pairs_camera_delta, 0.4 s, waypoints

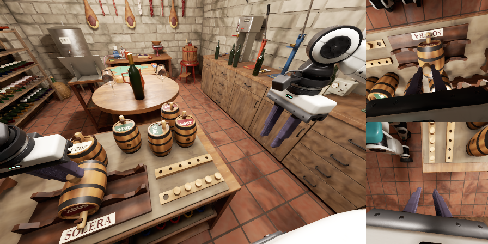R 286 52 399, 0 78 63, -16 -62 77, 38. L -321 153 353, -8 60 80, -95 20 -25, 27. Base. Head -19 39. Camera 561, 0 -78 -63

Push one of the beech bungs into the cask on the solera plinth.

R: position x=+0 y=+0 z=+1 rotation rx=-0.2 ry=-0.4 rz=-0.4 | L: position x=-22 y=+0 z=-1 rotation rx=+0.0 ry=-0.3 rz=+0.2 grip=-27 | base forward=+0 left=+0 turn_left=+0.0
